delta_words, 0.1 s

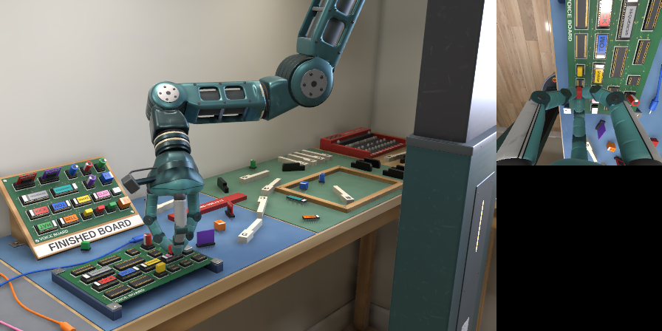R -115 406 893, 1 99 -10, -31 10 95, 4, tips 0 -12 151, 10 6 152, -7 4 151. Base. Camera 469, 1 28 96, 100 -2 0

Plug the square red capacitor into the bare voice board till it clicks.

R down 11 tipaway 0 close 4t500507496i492492494m506496497 B500500500
